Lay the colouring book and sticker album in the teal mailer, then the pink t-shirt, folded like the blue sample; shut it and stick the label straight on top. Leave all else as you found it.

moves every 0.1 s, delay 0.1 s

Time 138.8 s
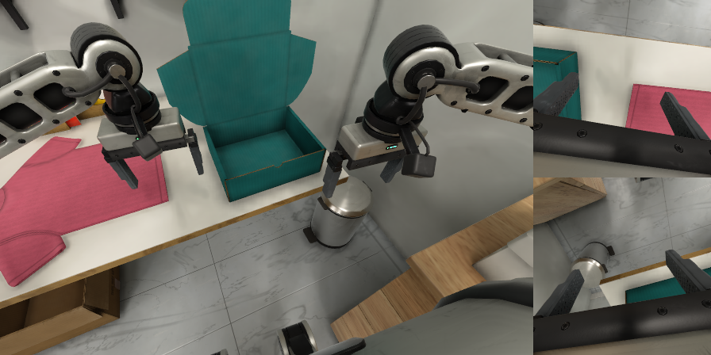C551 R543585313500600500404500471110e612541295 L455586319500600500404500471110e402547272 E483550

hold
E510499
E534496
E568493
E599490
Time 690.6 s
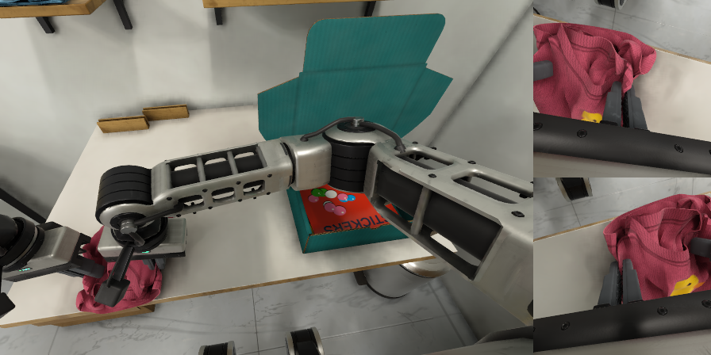C551 R450611287480598499403480484004e531558305 L423612282521598506403522486005e373542221 E492550

L500497501
hold
hold
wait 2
R501495501501500500500 L500496502501500500500
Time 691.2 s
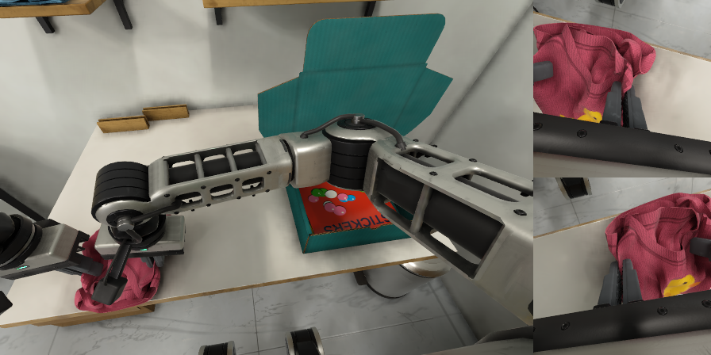C551 R450610287480598500403480484004e531557305 L423610283520598506403521486005e373541221 E492550

R501490503502500500500 L500491504502500500500
R500486505503501501500 L500486505503500500500
R500483506503501501500 L500482506503500500500
R501478507504500501500 L500478507504500501500
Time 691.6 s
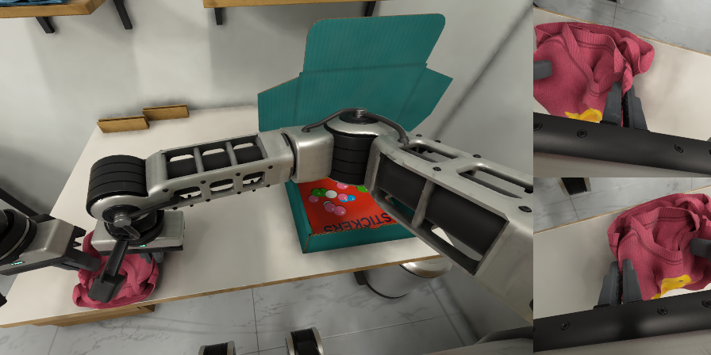C551 R450606288479598502403480484004e531555306 L423607284520598509403521486005e372540220 E492550

R502476508505500501500 L501476508504500501500
R502474509505500501500 L502474509504500500500
R503474509504500500500 L502474510504500500500
R503474509504500500500 L503474509504500501500
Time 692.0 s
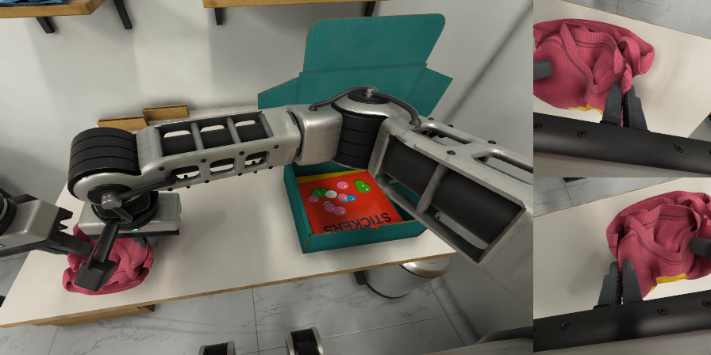C551 R451594292477597510404479483004e532546309 L424595288519597516403521488005e372537221 E492550

R504474509504500500500 L505474509504500501500
R507474510503500500500e506489504 L506474510503500500500
R509475511503500500500 L509476511503500500500
R511477511503500500500 L511477511
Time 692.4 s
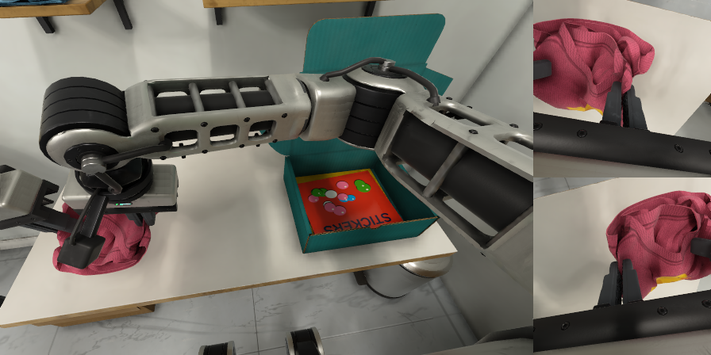C551 R453584296477596514404480482004e534542310 L426584292518596520403521489005e372539224 E492550

R514478511 L514478511502500501500
R517481511502500500500 L516480511503500501500
R519483510503500501500 L519483511503500500500
R521485509 L521485510502500500500
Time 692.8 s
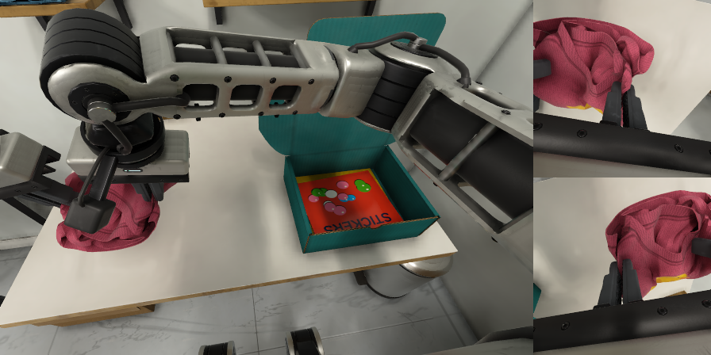C551 R459574301476596518404480481004e539536312 L432574297517595524403520490005e375549236 E492550

R523487509501500500500 L523487509e511504534
R524489509502500499500 L525489509502500500500e510494531
R525491508 L525490508e507489527
R525493507501500500500 L526492507502500500500e510489528
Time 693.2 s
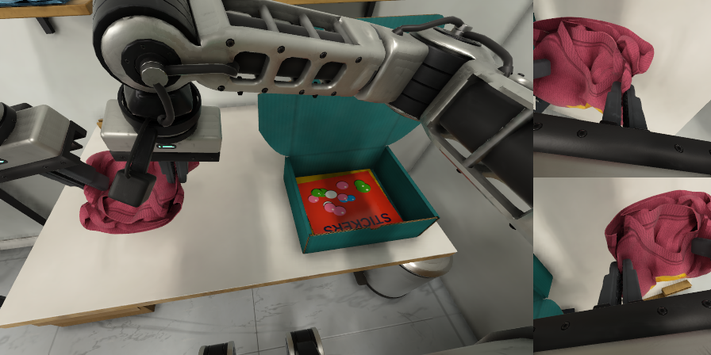C551 R469568305476595521404480480004e549534314 L442569301517595527403520490005e380551251 E492550

R526493508501500500500 L526493508e512490528
R526495507501500500500 L526494507e512489526
R525496506501500500500 L525496506501500500500e513489524
R522497506 L522497506e513493521
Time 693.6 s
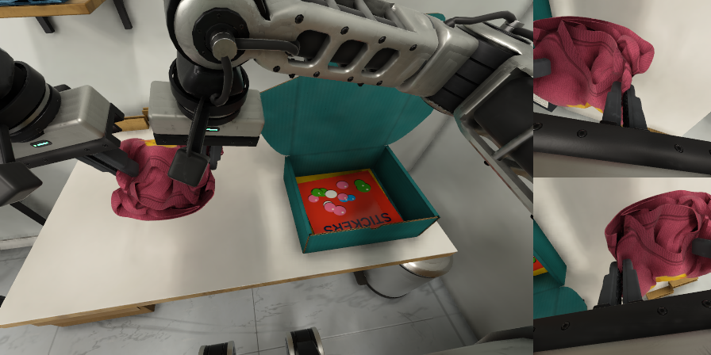C551 R481565308475594523404480480004e561533314 L453565304517594528403520490005e385546263 E492550

R519498505 L519497505
R514499503501500500500 L515498504
R511499502 L511499502501501500500e505496508
R506500501 L506500501e501495503
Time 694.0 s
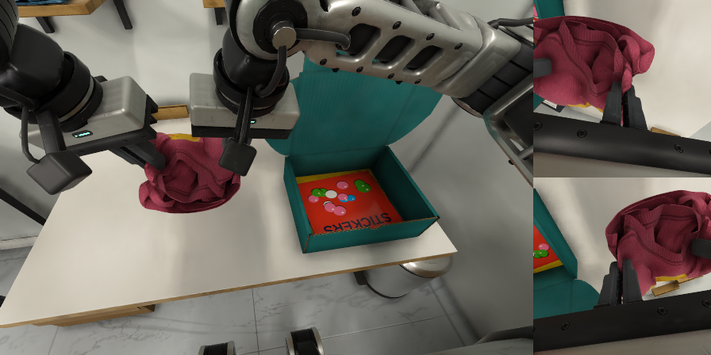C551 R489564310475594524404480480004e570534313 L462564306516594529402520490005e390544272 E492550

hold
hold
hold
hold
hold
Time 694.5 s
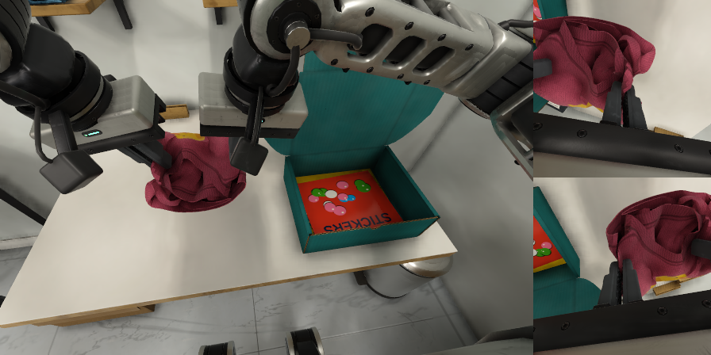C551 R491564310475594524404480480004e571534313 L463564307517594530402520491005e391542273 E492550

R504500501 L504500501
R510500502 L509500502
R515500504499500500500 L514500503499499500500
R517500504 L517500503e511493513
R520500505499500499500 L521500504499500499500e513488514
